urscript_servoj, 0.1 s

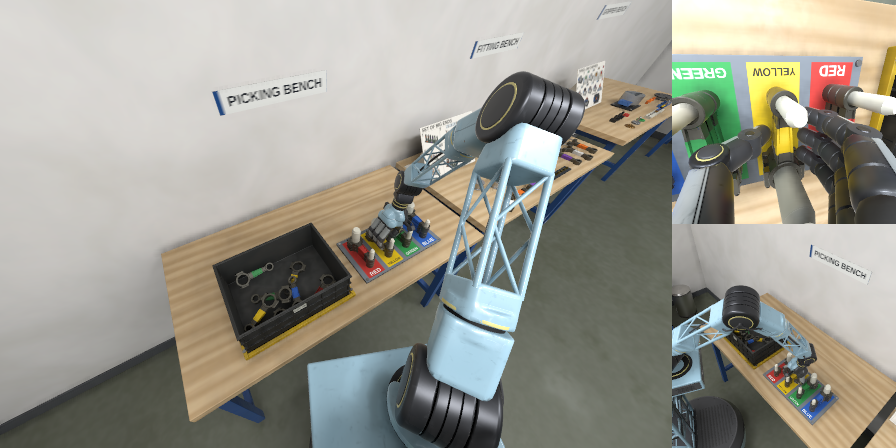R joints 33 46 23 106 -9 40 -117, 649 -111 847, -11 22 -97, -31 92 25, 34, tips 0 -30 176, 30 28 178, 0 28 178, -30 28 178. Torso joints 519. Base. Camera 19 191 1669, 67 -10 -73, -15 -99 0
servoj([0.5761, 0.8007, 0.3992, 1.8564, -0.1531, 0.7052, -2.0410])
rq_move(197)
set_thumb([0.000, -0.030, 0.176])
set_index([0.030, 0.028, 0.178])
set_middle([0.000, 0.028, 0.178])
set_ring([-0.030, 0.028, 0.178])
set_torso([0.519])
set_base([0.000, 0.000, 0.0000])

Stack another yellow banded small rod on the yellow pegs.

servoj([0.5790, 0.7898, 0.4032, 1.8579, -0.1502, 0.7144, -2.0412])
set_index([0.030, 0.027, 0.177])
set_ring([-0.030, 0.027, 0.178])
set_base([0.000, 0.000, -0.0003])
